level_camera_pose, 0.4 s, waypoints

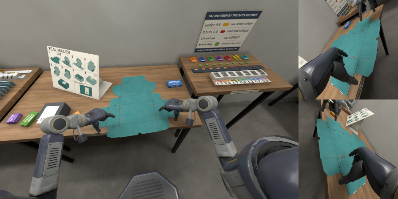R 108 555 349, -15 98 9, -85 -18 50, 62, tips 15 -6 125, 16 99 126, 6 43 75, -10 40 66, -21 39 60. L -236 555 292, 11 98 13, -64 17 -75, 62, tips 15 6 125, 15 -99 126, 6 -43 75, -10 -40 66, -21 -39 60. Base. Head -9 50. Camera 622, 0 77 64, 100 0 0
R527639337485598509415482550062t500500500i500500500m500500500r500500500l500500500 L441639323511598513436517425062t500500500i500500500m500500500r500500500l500500500 B500500500 E500500

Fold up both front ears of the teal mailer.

R527648337485598509415483550036t500518488i501480482l500499501 L441648323511598513436517425036t500482488i501520482
